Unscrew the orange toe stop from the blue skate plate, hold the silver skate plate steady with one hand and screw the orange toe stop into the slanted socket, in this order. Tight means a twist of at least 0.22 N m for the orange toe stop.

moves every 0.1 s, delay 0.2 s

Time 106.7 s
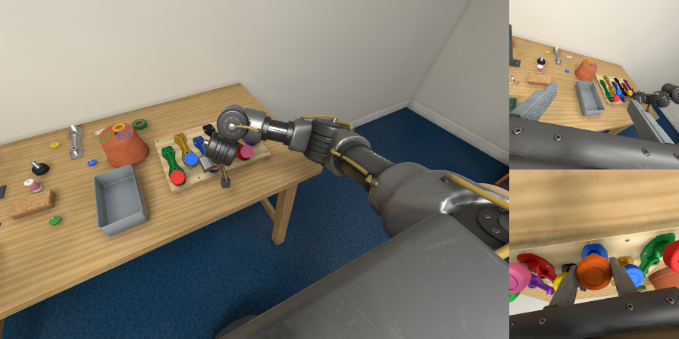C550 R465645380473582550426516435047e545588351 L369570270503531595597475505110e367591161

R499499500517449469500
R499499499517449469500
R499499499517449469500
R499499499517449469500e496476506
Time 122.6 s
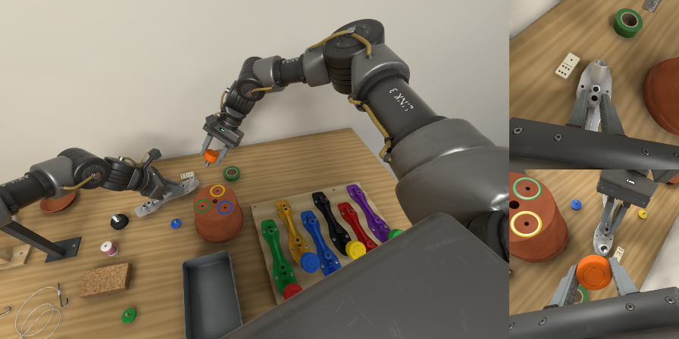C550 R463633371451582470417467546047e547548358 L438654359551578535558499419019e384573280

R488522495 L502507496
R491515495499501500500 L501505498500501500500
R495508496
hold
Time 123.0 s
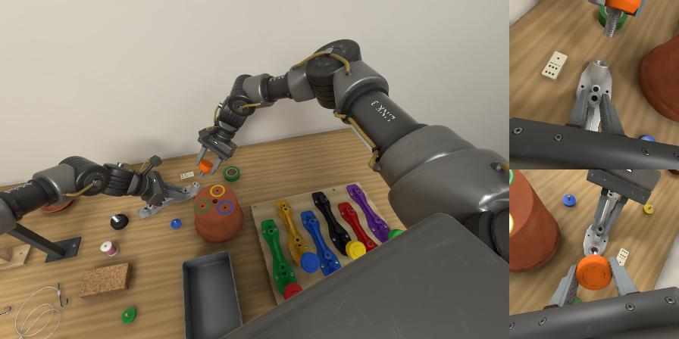C550 R458642369451582470418469549047e542555357 L439657358555577534552500415019e384575280

L500500499500500500500
R500499500
hold
R499501499
R497503498
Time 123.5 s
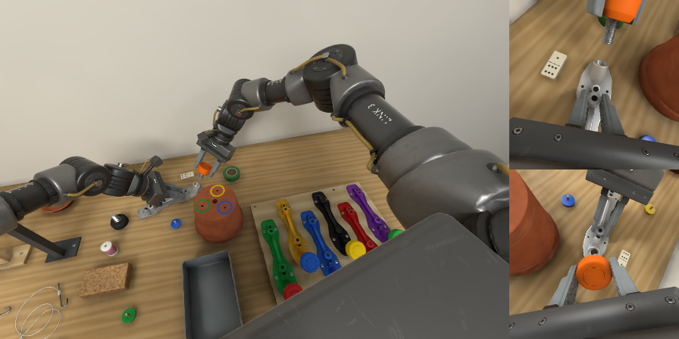C550 R458642369451582470419469549047e541555357 L439657358555577533552500415019e384575280

R495506496
R494508495
R494510495
R495509496
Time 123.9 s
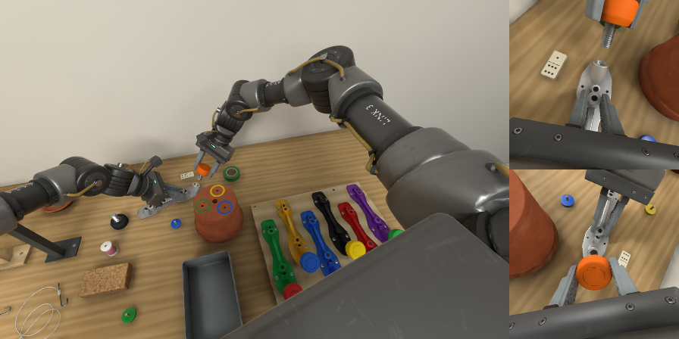C550 R456644368451582470418469549047e539557357 L439657358555577533552500415019e384575280

R496507497
R497505498
R497504498
hold
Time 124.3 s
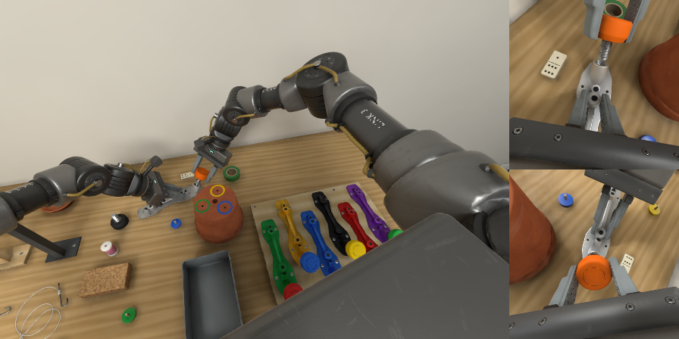C550 R455647367451582470418469549047e538559356 L439657358555577533552500415019e384575280

R499501499
hold
hold
hold
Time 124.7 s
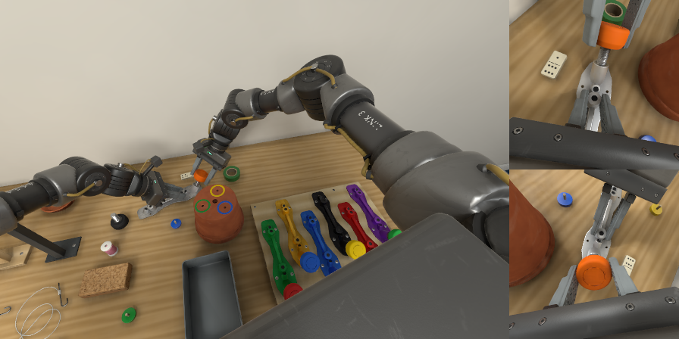C550 R454649366451582470418469549047e537560356 L439657358555577534552500415019e384575280

hold
R499499500
hold
hold
R499500499
hold
R499501499
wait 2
R498501499489519493500
R498501499477538486500
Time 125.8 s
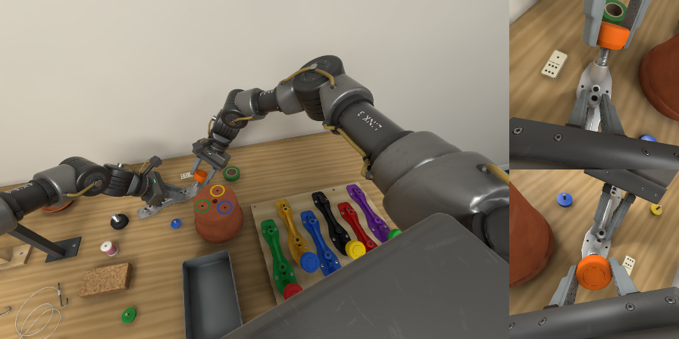C550 R454649366451582470418469549047e536560356 L439657358555577534552500415019e384575280

R498501499470550482500
R499501500469552481500
R499501500469552481500
R499501500469552481500
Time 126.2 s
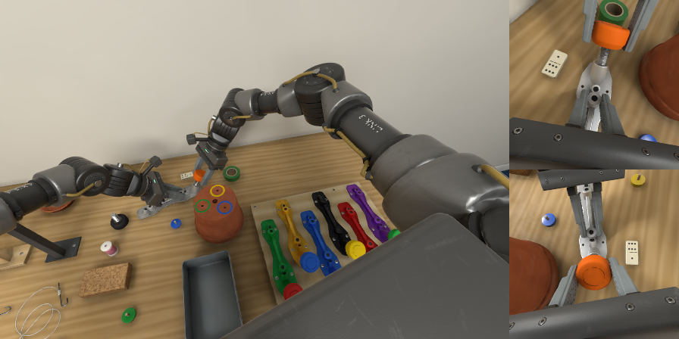C550 R453649366451582470456507590047e538565356 L439657358555577534552500415019e384575280

R499501500469552481500
R499501500469551481500
R499501500469551481500
R499501500469552481500
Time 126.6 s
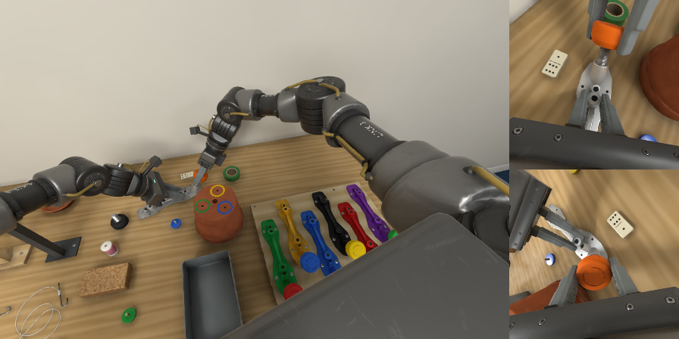C550 R453649367451582470518543589047e538569355 L439657358554577534553500415019e384575280

R499501499469552482500
R499501499469552482500
R499501500469552481500
R499501500468552481500
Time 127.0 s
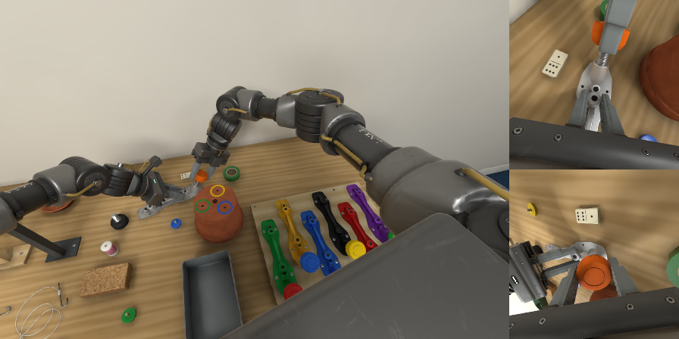C550 R453649367451582471575557533047e537575354 L439657358554577534552500415019e384575280

R499501499468552482500
R499501499469552482500
R500501499469552482500e499508498
R500501499469552482500e500504500
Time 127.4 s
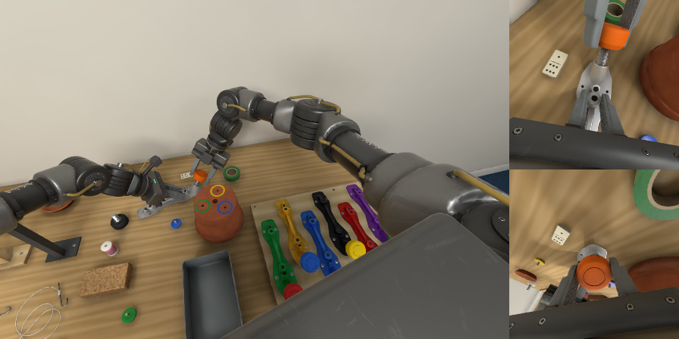C550 R454649367451582470580529448047e535581352 L439657358554577534553500415019e384575280

R500501499469552482500e501502501
R500501499469552482500e501502501
R500501499469552482500e500502501
R499501499469552482500e500501501
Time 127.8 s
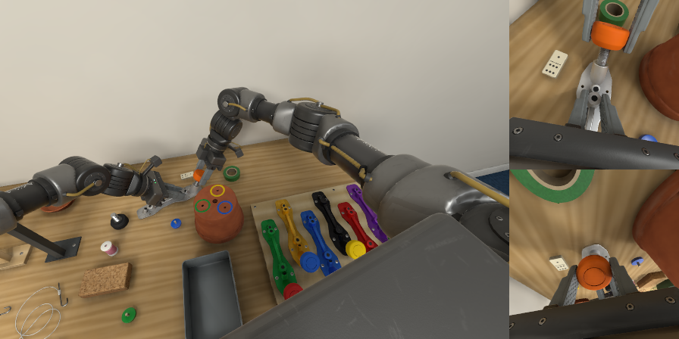C550 R454649367451582470528482406047e535581351 L439657358554577534552500415019e384575280

R499501499469551482500e500501500
R499501499470551482500e500501501
R499501499470551482500e501502500
R499501499470551482500e501502500
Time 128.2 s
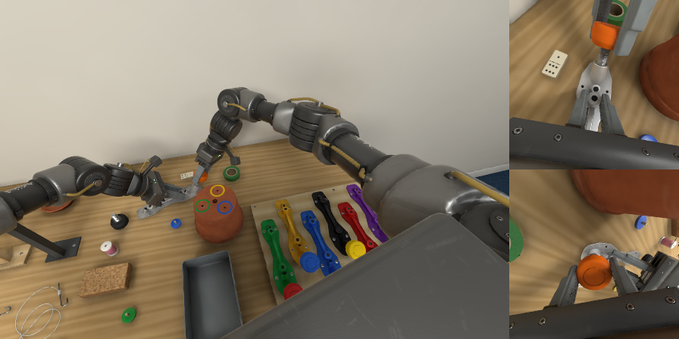C550 R454649366451582470465450421047e535581352 L439657358555577534552500415019e384575280

R499501499469551482500
R499501499471548483500e499506498
R499501499481532488500
hold
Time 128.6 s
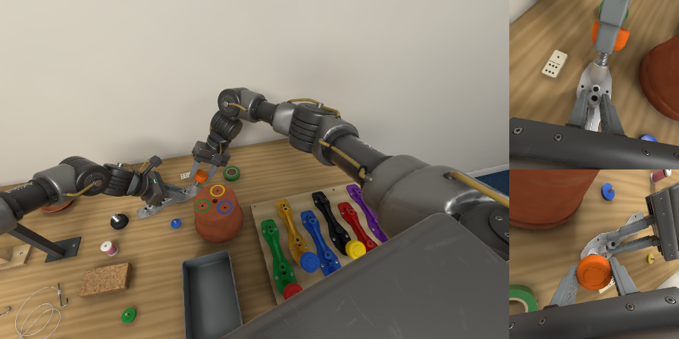C550 R453649366451582470415447494047e535582351 L439657358555577533552500415019e384575280

R500501499498503499500
hold
hold
R499501499500500500511
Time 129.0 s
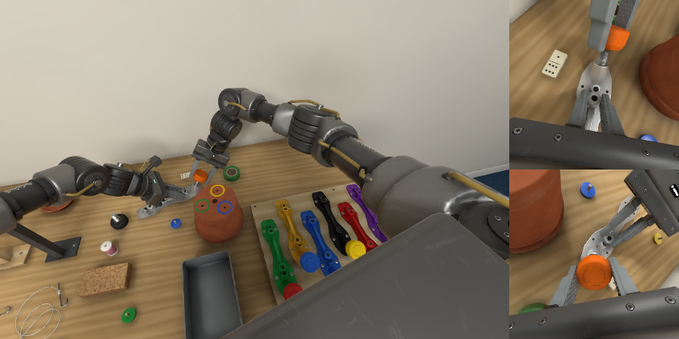C550 R453649366451582470413451509047e535582351 L439657358555577533552500415019e384575280

hold
hold
hold
R501500500507490504500
R501500501517472510500
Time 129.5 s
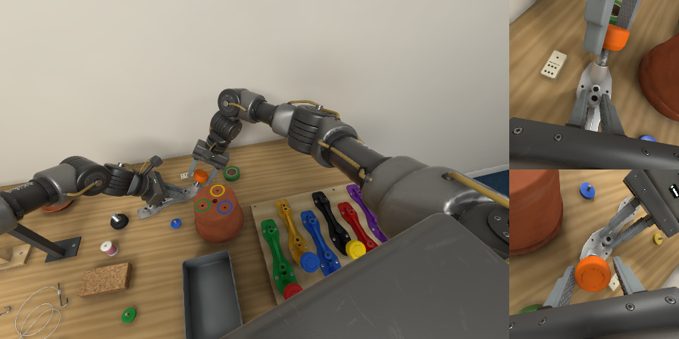C550 R453649366451582470413451509058e535583351 L439657358555577533552500415019e384575280

R500499501526456516500
R499499501530450518500
R500500500531449519500
R500500500531449519500
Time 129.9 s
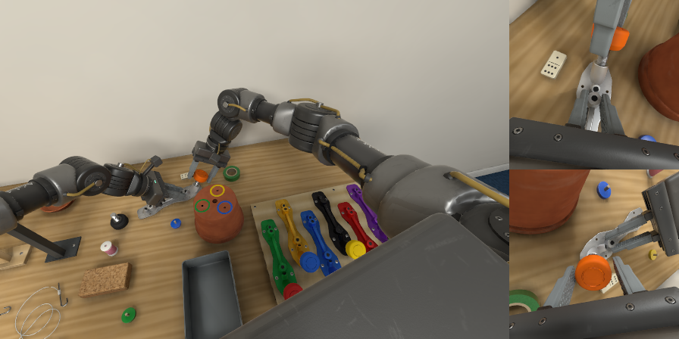C550 R453649366451582470422444473058e535581352 L439657358555577533552500415019e384575280

R500500500530449518500
R500499500531449518500e503483505
R500499500531449518500
R501499500531449519500
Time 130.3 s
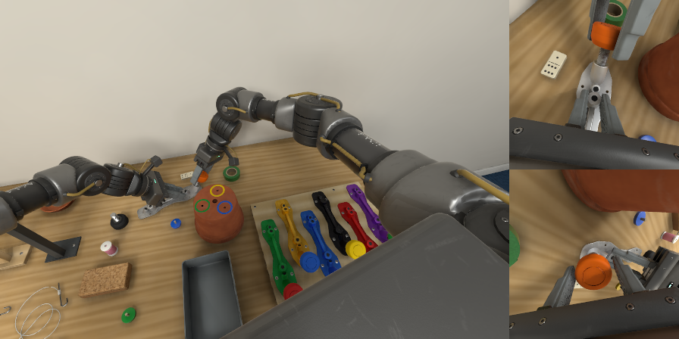C550 R453649366451582470485458410058e536575353 L439657358555577533552500415019e384575280

R500500500530449519500
R500500500530449519500
R500500500531449519500
R500500500531450518500
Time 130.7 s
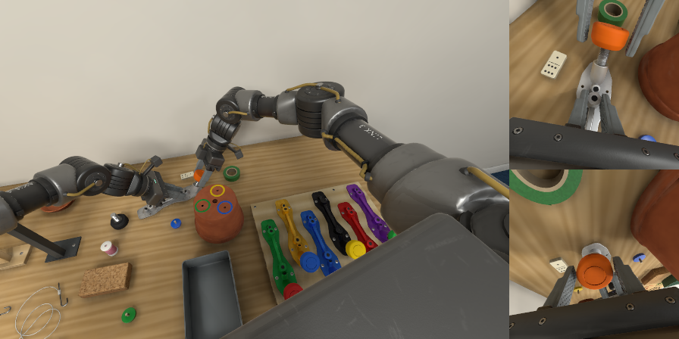C550 R453649366451582470554502416058e537570355 L439657358555577533552500415019e384575280

R500500500530450518500
R499499500530450518500
R500500500530449519500
R500500500530450519500e496482501
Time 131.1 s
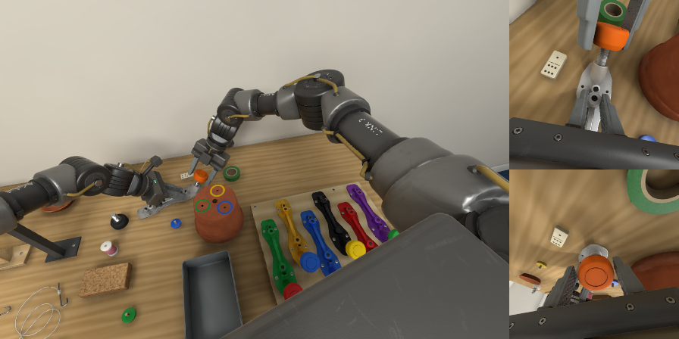C550 R453649366451582470586539467058e537565355 L439657358555577533552500415019e384575280

R501500500530450519500
R501499500531449519500
R500499500531449519500e497492500
R500499500531449519500e500498500
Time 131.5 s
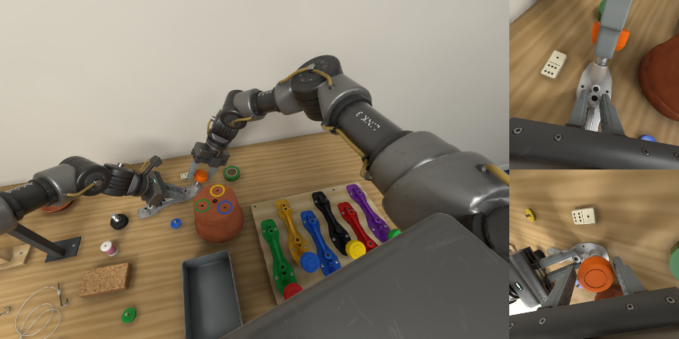C550 R453649366451582470563557553058e535558356 L439657358555577533552500415019e384575280

R500501500531449518500e500503500
R501501500530450518500
R500500499530450519500e500500501
R500499499531449519500e501499501
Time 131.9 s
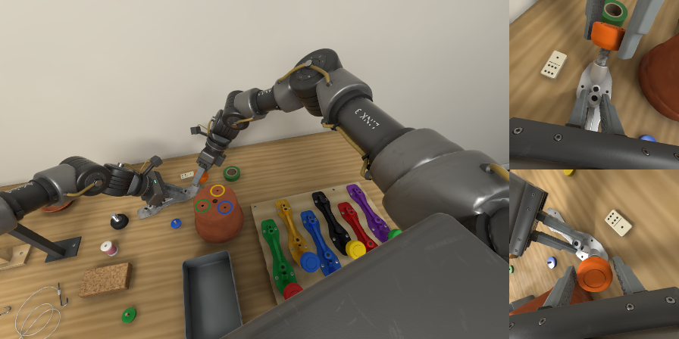C550 R453649366451582470506537593058e535557356 L439657358555577533552500415019e384575280

R500500500531449519500e502502500
R500500501530449518500
R500500500524459514500
R500499500513478508500
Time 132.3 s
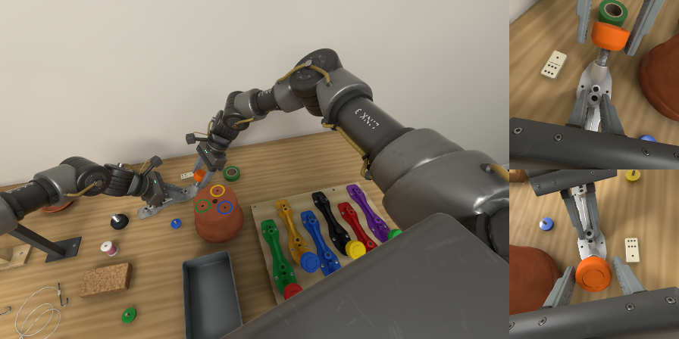C550 R453649366451582470434487574058e534557356 L439657358555577533552500415019e384575280

hold
hold
R500500500500500500486
hold
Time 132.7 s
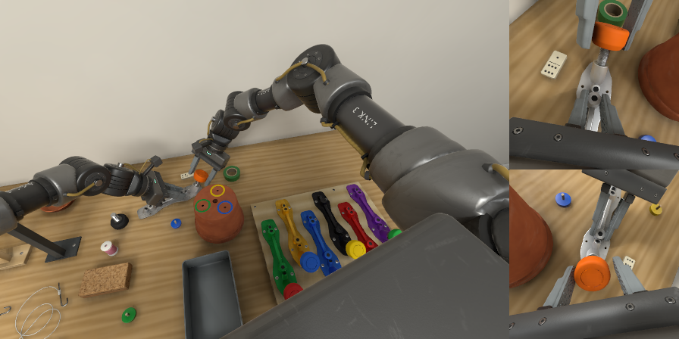C550 R453649366451582470418469549058e533555356 L439657358555577533552500415019e384575280

hold
hold
R499499500494510496500
R499499500483529490496
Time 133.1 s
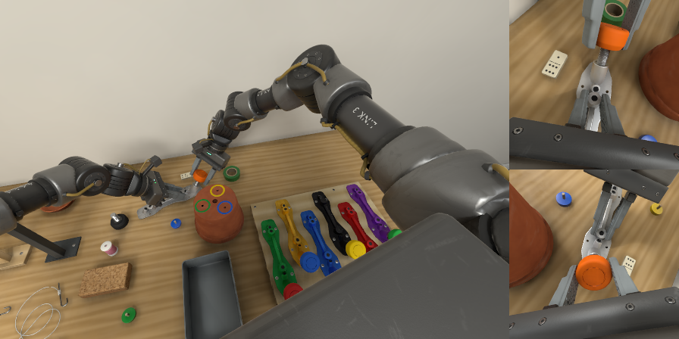C550 R453649366451582470418469549047e533555355 L439657358555577534552500415019e384575280

R499499500474544484500
R499499500470551482500
R499500500470551481500
R499500500469552481500
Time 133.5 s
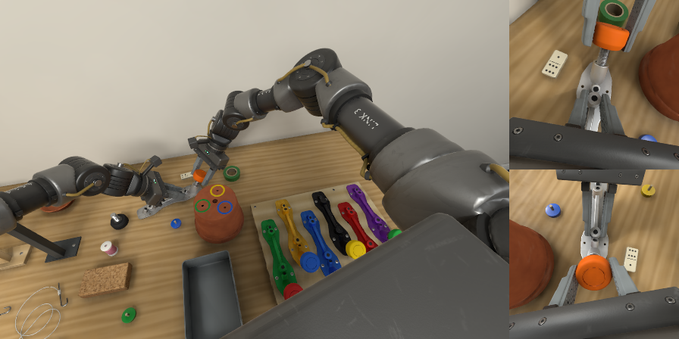C550 R453649366451582470442495581047e535559356 L439657358555577534552500415019e384575279

R499500499469551481500
R499499499469552481500
R499500499469552481500
R499500500470551482500
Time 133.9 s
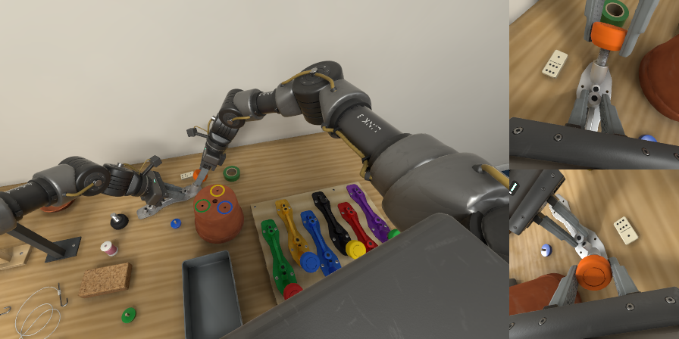C550 R453649366451582470509539592047e537565356 L439657358555577534553500415019e384575280

R499500500470551482500
R499500500469552481500
R499500500469552481500
R499500499469552481500
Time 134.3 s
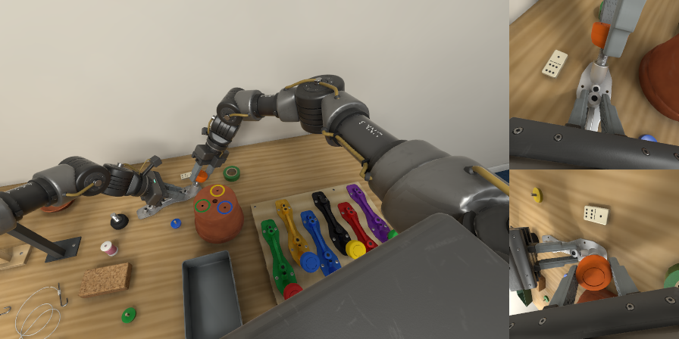C550 R453649366451582470564557551047e537569355 L439657358555577534552500415019e384575280

R499500499470552482500
R499500499469552482500
R499500500469551482500
R499500500469552481500
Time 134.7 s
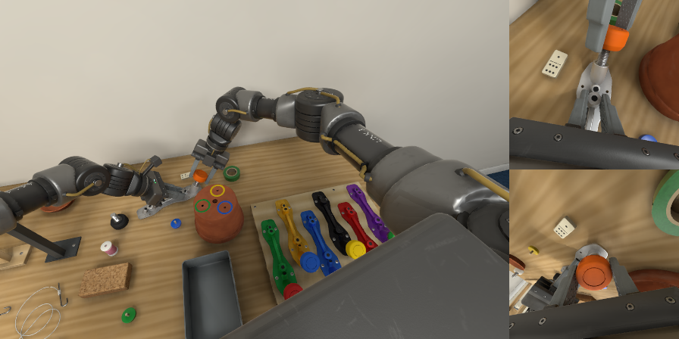C550 R453649366451582471585538465047e537576353 L439657358555577533552500415019e384575280

R499500500469552481500
R499500499469552481500
R499500499469551482500e497506497
R499500499469552482500e500502500
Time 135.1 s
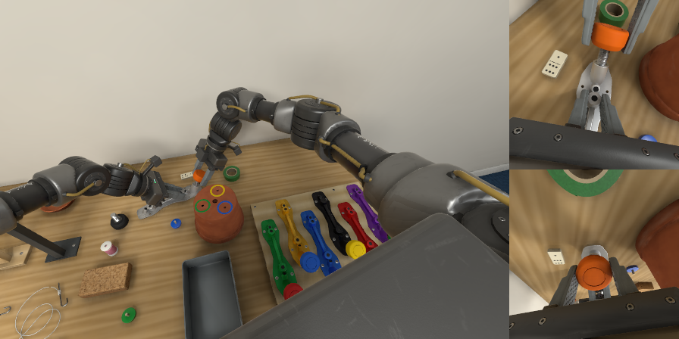C550 R453649366451582470544494411047e535581351 L439657358555577534552500415019e384575280

R499500499469552482500e500500501
R499500500469552481500e500500499
R499500500469551482500e499501500
R499500500469552482500e500501501
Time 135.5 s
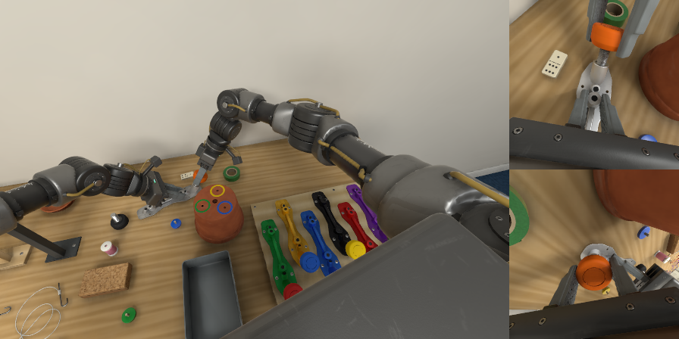C550 R453649366451582470474454415047e535581351 L439657358555577533552500415019e384575280

R499500500469552481500e500500499
R499500500469551482500e500501499
R499500500476541485500
R499500499487523492500
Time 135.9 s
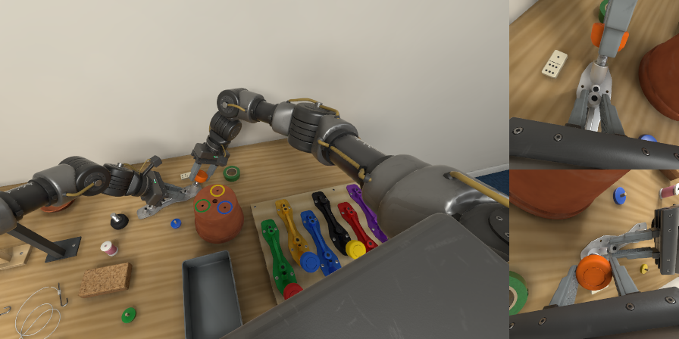C550 R453649366451582470421444476047e534581351 L439657358555577533552500415019e384575280

hold
hold
hold
R499500500500500500511
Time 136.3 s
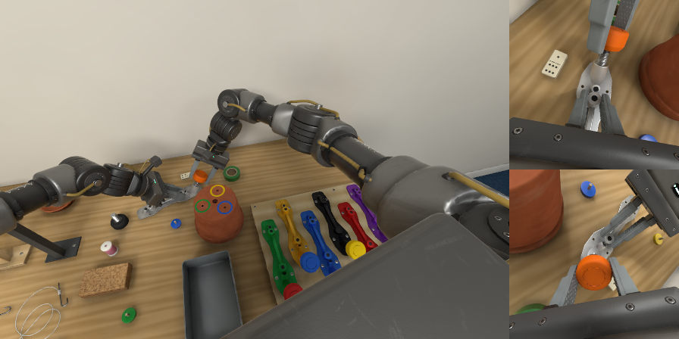C550 R453649366451582470413451509047e535582351 L439657358555577533552500415019e384575280

hold
hold
hold
hold
hold
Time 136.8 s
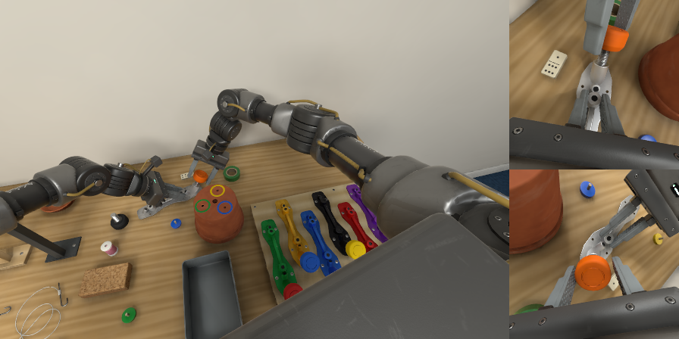C550 R453649366451582470413451509058e534582351 L439657358555577533552500415019e384575280

R500499500506490504500
R500499500517472510500
R500499500526457516500
R501500500530450518500
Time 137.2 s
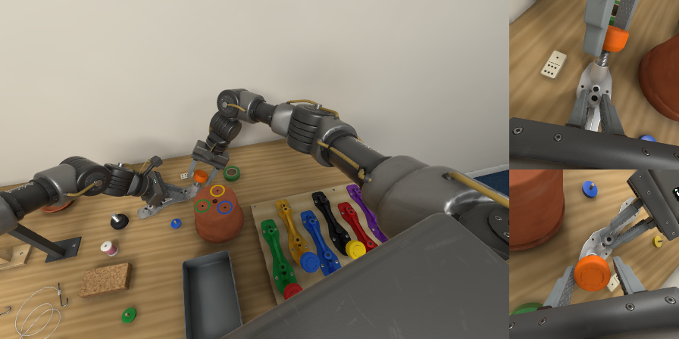C550 R453649366451582470416447491058e535581351 L439657358555577533552500415019e384575280

R501500500531449519500
R500500500531449519500
R500500500530449519500e503485505
R500499500531449519500
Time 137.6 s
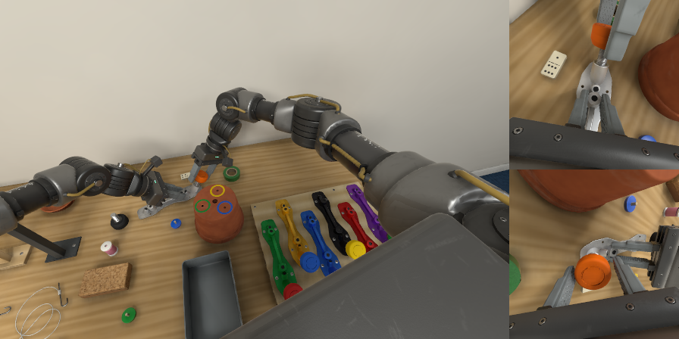C550 R453650366451582470459448425058e536578353 L439657358555577533552500415019e384575280

R501499500531450518500
R500500500530450518500
R500499500531449518500
R500500500531449518500
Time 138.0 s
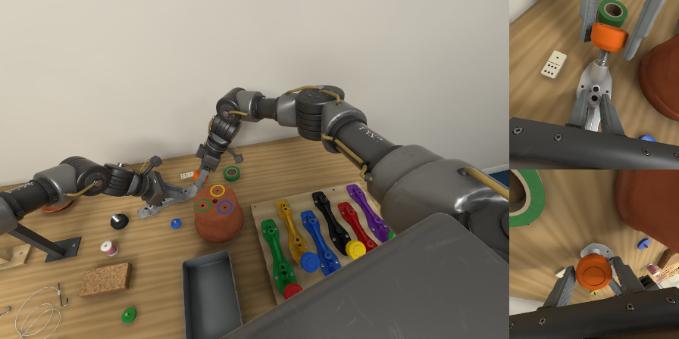C550 R453649366451582470530484406058e537572354 L439657358555577533552500415019e384575280

R500500500531449519500
R500500500530449519500
R500500500530449518500e497484501
R500499500530450518500
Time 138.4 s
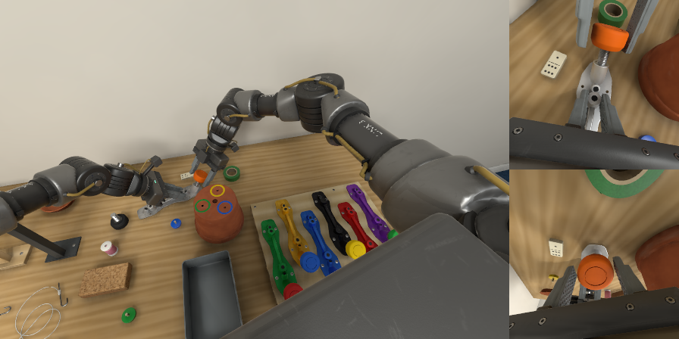C550 R453649366451582470577525441058e537568355 L439657358555577533552500415019e384575280

R500499500530450519500
R500500500531449519500
R500500500531449519500
R500500500530450518500
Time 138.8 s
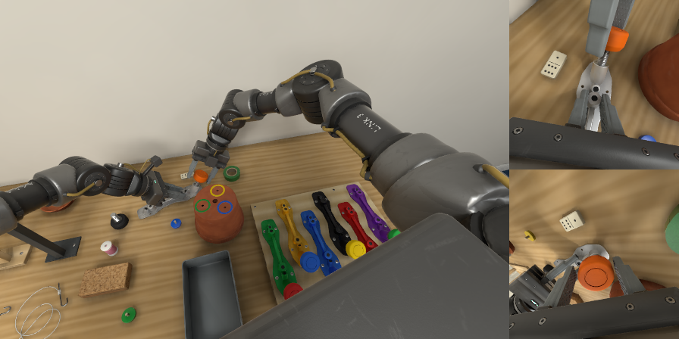C550 R453649366451582470578557526058e536561356 L439657358555577533552500415019e384575280

R500500500530450518500e496493500
R500499500531449519500e500497500
R500500500530449519500e501501499
R501500500530449519500e500501501
